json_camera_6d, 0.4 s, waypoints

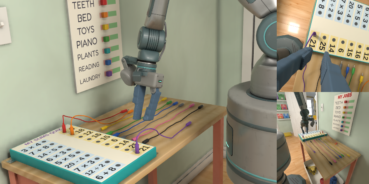R 1 78 1168, -16 98 10, -77 -18 61, 27. Base. Camera 535, -5 -96 -29
{"arm": {"position": [0.001, 0.078, 1.168], "rotation": [-0.615, -0.015, -0.788, -0.773, -0.185, 0.607], "gripper": 0.027}, "base": [0.000, 0.000, 0.000]}

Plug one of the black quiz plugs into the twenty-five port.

{"arm": {"position": [0.015, 0.084, 1.230], "rotation": [-0.466, -0.423, -0.777, -0.784, -0.209, 0.585], "gripper": 0.027}, "base": [0.000, 0.000, 0.000]}
